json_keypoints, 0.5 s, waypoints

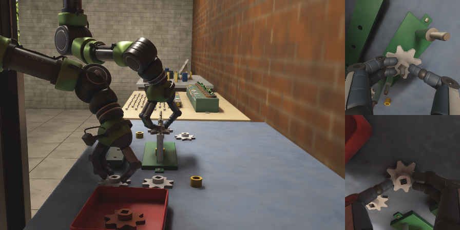R 276 -226 12, 0 0 -100, -80 60 0, 35, tips 0 -27 129, 12 26 130, -12 25 131. L 379 28 78, -1 0 -100, 87 50 0, 19, tips 0 19 129, 12 -17 131, -12 -17 131. Base. Camera 388 -1014 320, 3 98 -18, 100 -2 2
{"right": {"points": [276.3, -226.6, 131.9, 298.6, -243.0, 11.9, 254.2, -209.8, 11.9], "thumb": [0.0, -27.0, 129.1], "index": [11.5, 25.6, 130.3], "middle": [-11.5, 25.5, 130.6]}, "left": {"points": [380.0, 27.7, 198.3, 395.9, 37.6, 78.3, 362.6, 18.3, 78.4], "thumb": [0.0, 18.8, 129.1], "index": [11.5, -16.8, 130.5], "middle": [-11.5, -16.7, 130.6]}, "base": [0.0, 0.0, 0.000]}

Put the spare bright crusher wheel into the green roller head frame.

{"right": {"points": [275.7, -226.1, 130.1, 297.9, -242.4, 10.1, 253.7, -209.4, 10.2], "index": [11.5, 25.7, 130.2], "middle": [-11.5, 25.6, 130.5]}, "left": {"points": [379.7, 28.3, 143.9, 389.4, 34.3, 23.9, 368.9, 22.4, 24.0], "thumb": [0.0, 11.3, 126.1], "index": [11.5, -8.1, 125.7], "middle": [-11.5, -9.0, 126.1]}, "base": [-0.1, 0.0, 0.000]}
